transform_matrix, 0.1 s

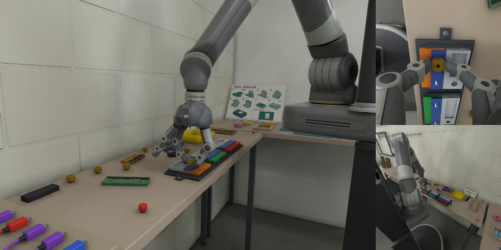R 345 384 855, 5 1 -100, 98 21 5, 19, tips 0 -23 176, 30 110 168, 0 20 178, -30 110 168. Base. Camera -129 963 1085, 64 -75 -17, -76 -65 1
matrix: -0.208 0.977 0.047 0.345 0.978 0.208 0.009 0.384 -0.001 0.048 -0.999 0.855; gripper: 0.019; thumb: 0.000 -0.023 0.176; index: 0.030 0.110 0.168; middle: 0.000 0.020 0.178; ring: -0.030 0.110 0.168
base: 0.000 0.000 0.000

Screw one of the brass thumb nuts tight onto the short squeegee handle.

matrix: 0.275 0.960 0.046 0.346 0.961 -0.275 -0.014 0.386 -0.001 0.048 -0.999 0.855; gripper: 0.005; thumb: 0.000 -0.020 0.176; index: 0.030 0.111 0.167; middle: 0.000 0.015 0.176
